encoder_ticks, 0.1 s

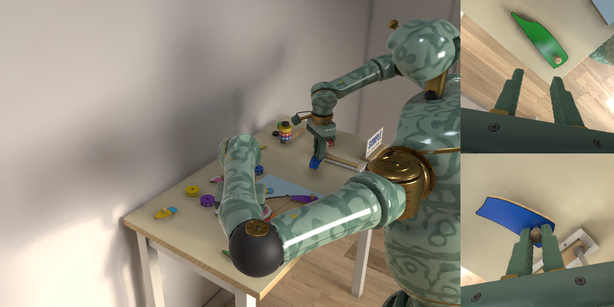R joints 112 46 -109 109 -116 88 -20, 505 -213 56, 1 1 -100, 84 -55 0, 12. L joints 101 75 -83 128 129 -115 31, 420 324 126, 0 1 -100, -86 -50 0, 35. Torso joints 195. Base. Camera -117 1014 826, 55 -68 -49, -78 -62 -3
3322,2572,804,3292,724,3052,1818,12,3198,2898,1105,3502,3515,745,2402,35,195,0,0,2048

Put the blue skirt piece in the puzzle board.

3312,2526,846,3330,701,3099,2083,9,3198,2898,1105,3502,3515,745,2403,35,195,0,0,2048
